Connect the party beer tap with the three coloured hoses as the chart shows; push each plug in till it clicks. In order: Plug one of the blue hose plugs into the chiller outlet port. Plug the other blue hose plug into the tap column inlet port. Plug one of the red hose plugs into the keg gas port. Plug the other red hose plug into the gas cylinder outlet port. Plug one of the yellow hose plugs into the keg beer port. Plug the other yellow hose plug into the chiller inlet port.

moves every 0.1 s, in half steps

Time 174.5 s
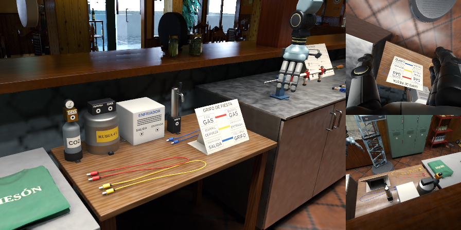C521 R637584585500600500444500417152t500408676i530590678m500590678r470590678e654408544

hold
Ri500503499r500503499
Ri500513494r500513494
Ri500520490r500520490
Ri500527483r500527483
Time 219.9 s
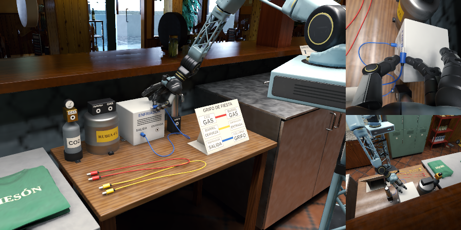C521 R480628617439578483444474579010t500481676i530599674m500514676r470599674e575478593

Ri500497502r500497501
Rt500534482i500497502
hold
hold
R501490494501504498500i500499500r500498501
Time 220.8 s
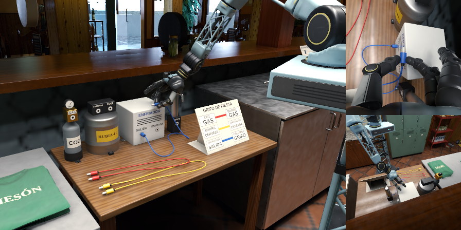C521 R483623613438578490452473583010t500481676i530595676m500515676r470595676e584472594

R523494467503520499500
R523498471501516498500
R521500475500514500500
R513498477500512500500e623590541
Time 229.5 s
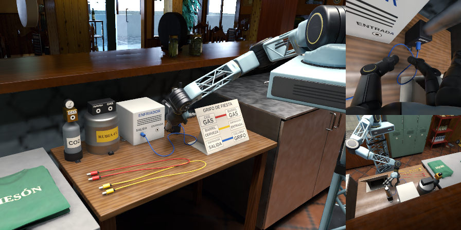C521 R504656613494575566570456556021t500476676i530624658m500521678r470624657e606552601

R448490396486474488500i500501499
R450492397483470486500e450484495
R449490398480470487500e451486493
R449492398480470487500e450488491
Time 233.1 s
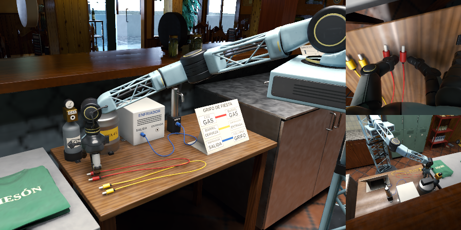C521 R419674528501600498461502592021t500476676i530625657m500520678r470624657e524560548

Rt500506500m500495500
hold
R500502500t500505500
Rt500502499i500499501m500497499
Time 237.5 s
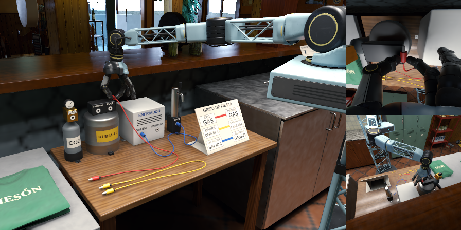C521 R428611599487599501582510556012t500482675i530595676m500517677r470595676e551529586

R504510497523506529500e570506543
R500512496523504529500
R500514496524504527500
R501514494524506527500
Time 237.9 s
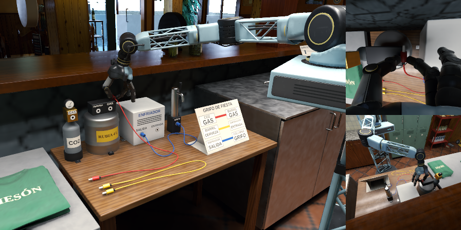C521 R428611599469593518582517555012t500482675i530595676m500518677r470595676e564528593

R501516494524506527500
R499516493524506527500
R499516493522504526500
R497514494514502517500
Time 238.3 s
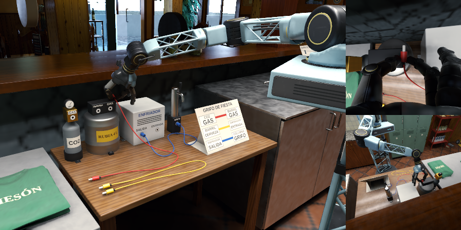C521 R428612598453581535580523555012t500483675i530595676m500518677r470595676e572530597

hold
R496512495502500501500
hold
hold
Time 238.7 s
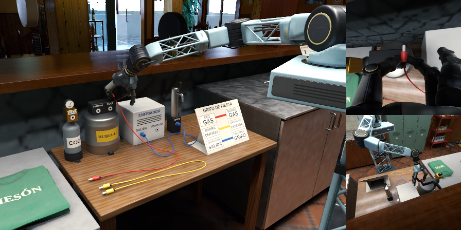C521 R428612598450578538580524555012t500483675i530595676m500518677r470595676e573531597

hold
hold
R496512500497498501500
R493512501
R492512502496500503500e501518498
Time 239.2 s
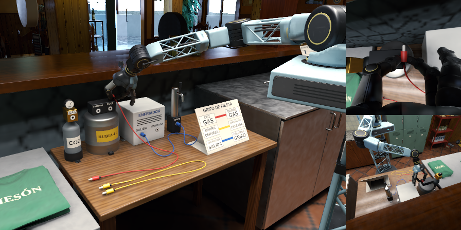C521 R428612599450578537579525555012t500483675i530595676m500519677r470595676e573531597

R491512504495500504500
R493512505495500504500
R494512506498500503500
Rt500504499m500486495
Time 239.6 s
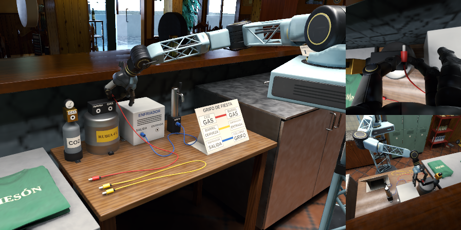C521 R427612599447577535579530554012t500483675i530595676m500519678r470595676e575534598

hold
hold
hold
hold
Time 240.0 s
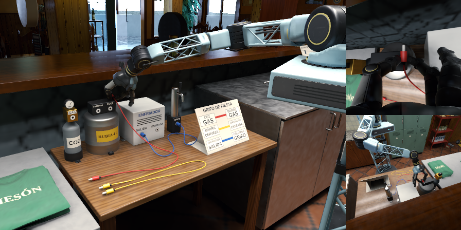C521 R427612600447577535578530554012t500483675i530595676m500518677r470595676e575534598

hold
hold
Rt500512495i500505498m500475489r500505498
Rt500523489i500506497m500460478r500506497
Rt500529485i500503498m500452470r500503499
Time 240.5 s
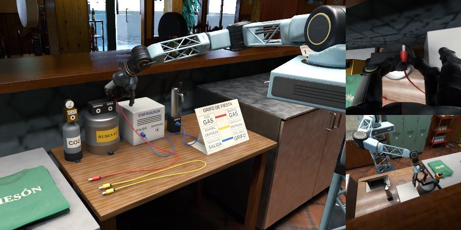C521 R427612600447577535579530554011t500483674i530598675m500517677r470598675e575534598

Ri500499500r500498500
Ri500497501r500496502
Ri500497501
Ri500497501r500498501
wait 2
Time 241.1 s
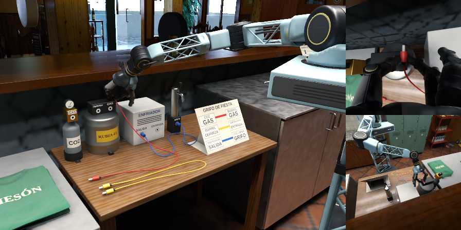C521 R427612600446577535578530554010t500483674i530595676m500517677r470595676e575534598

R503488495500500496500
R510470485500500491500
R526468457502500485500e495464502
R543488430502500480500
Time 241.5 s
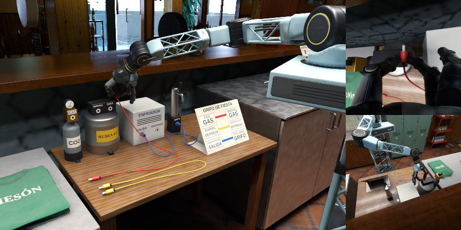C521 R430608596451580535580526554010t500483674i530595676m500517677r470595676e574529598

R545514415501500478500
R539534410502500476500
R532548406501502473500e447504475
R525552413501502473500e441514470
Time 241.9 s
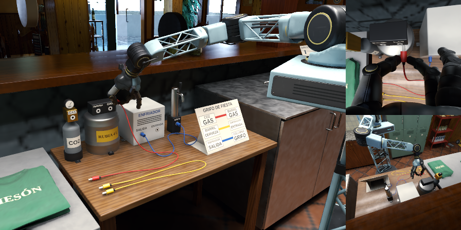C521 R438614578464586536583512554010t500483674i530595676m500517677r470595676e568527595

R505552446502500476500
R485546485501500478500
R474532513502500485500
R474514527
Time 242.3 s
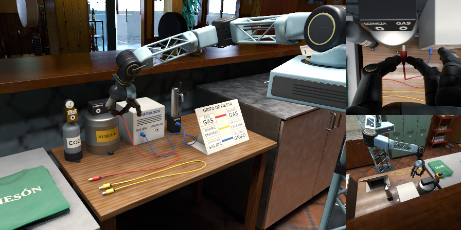C521 R437623572477590537584500554010t500483674i530595676m500517677r470595676e557529589

R484500521
R494498510
R500500500500500500500
R500500500
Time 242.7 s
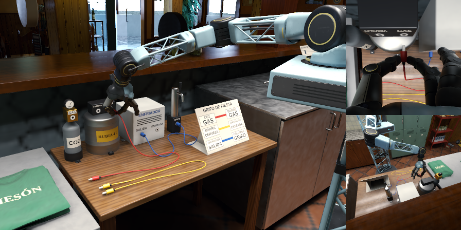C521 R435623575477590537584499554010t500483674i530595676m500517677r470595676e555529588

hold
hold
R495500509
R490498517
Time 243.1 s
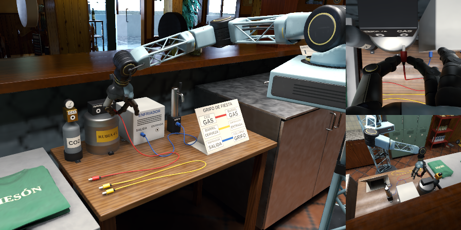C521 R434623576477590537584499554010t500483674i530595676m500517677r470595676e555529588

R487498520
R489498517
R490498513
R493498508
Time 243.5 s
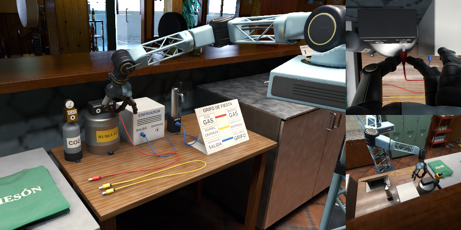C521 R432623580477590537584499554010t500483674i530595676m500517677r470595676e554528588

hold
R499500502t500528486m500453469
Re502506501
hold
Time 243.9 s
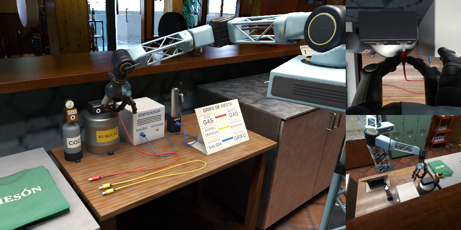C521 R432623580477590537584499554010t500483674i530595676m500517677r470595676e554529588

hold
hold
hold
R499502502502498501500
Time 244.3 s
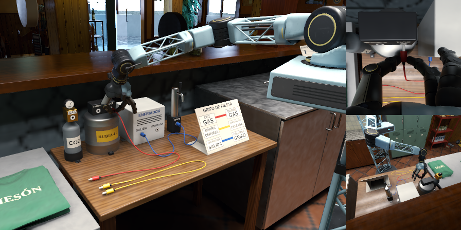C521 R432623580477590537584499554010t500483674i530595676m500517677r470595676e554529588

R495502504
R491500511
R486500517
R488500518
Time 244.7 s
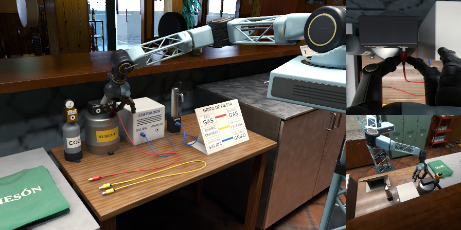C521 R430623582477590537584499555010t500483674i530595676m500517677r470595676e553529587

R488498518
R490498515
R489498515
R489498515
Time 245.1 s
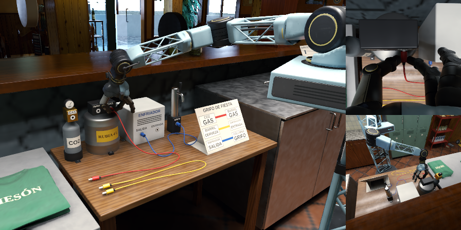C521 R429623583477590537584499555010t500483674i530595676m500517677r470595676e552529587

R489498516t500529484m500454471
hold
hold
hold
R496498507
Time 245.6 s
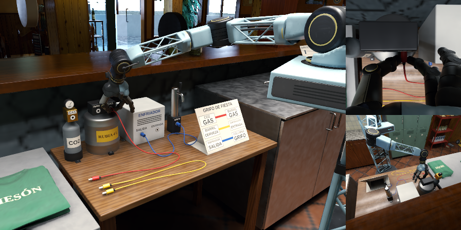C521 R428623584477590537584499555010t500484674i530595676m500517677r470595676e552529587

R499498502
R503498499
R505498496
hold
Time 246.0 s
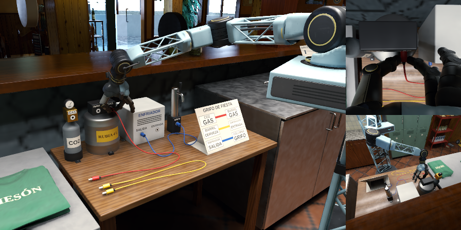C521 R429623584477590537584499555010t500484674i530595676m500517677r470595676e553529587

hold
R501498498
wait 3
R500500500
hold
hold
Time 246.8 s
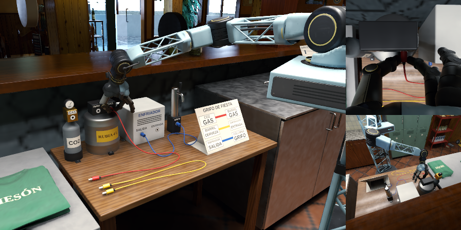C521 R429623584477590537584499555010t500484674i530595676m500517677r470595676e553529587

R501498498
Rt500528486m500455473
Rt500514494m500477490
R502498497t500500499m500499500
Rt500499500m500501500
R502500497500498500500
Rt500500499
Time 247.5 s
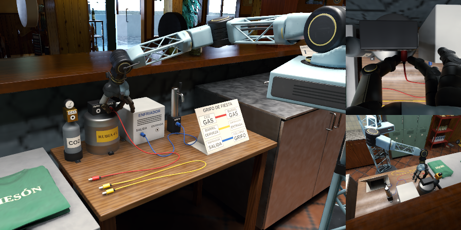C521 R429623583476590537583499555015t500481674i530595676m500520678r470595676e553529587

Ri500502499m500499499r500502499
Rt500499500
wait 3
R506490494
R515474481m500498499
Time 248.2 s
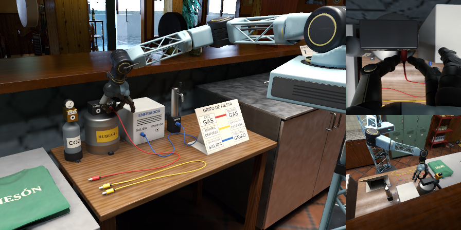C521 R429623583476590537583499556016t500480674i530597675m500520678r470596675e553528587

R526456466498496499500
R536442451498486495500i500508496m500499500r500508496
R540442440498476492500t500498501i500515492m500501501r500516491e524460518
R540452428495468488500t500497501i500516490m500502501r500516490e523468515
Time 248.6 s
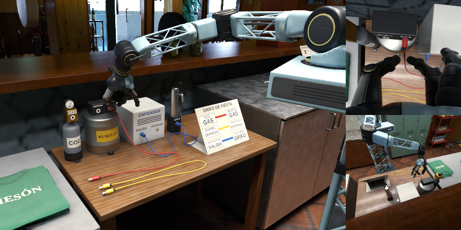C521 R435612574475590534578498563015t500480674i530604671m500519677r470604672e558521591

R532476417494464485500t500497501i500515490r500516489
R518500409494462485500i500511492r500512491
R507526405494462485500i500508495r500509494
R497536407494462485500i500506495r500506495e466520479
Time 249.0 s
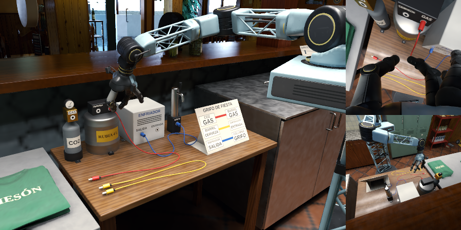C521 R440611555476594525558494581019t500478675i530620660m500520678r470621660e557518590

R493542409494462485500i500504497e460528473
R495544410494462485500e459528470
R492544411493462487500i500504496e457522469
R495548410493462487500i500502498e457526467
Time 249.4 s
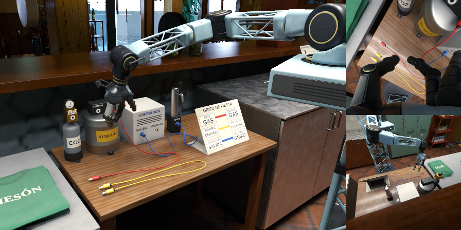C521 R438620536480597515533492594019t500478675i530623658m500520678r470624657e548523584

R493548414495462488500i500502498r500501500e456530464
R489546416495462488500e453532458
R489564425495462488500
R482574442495462488500
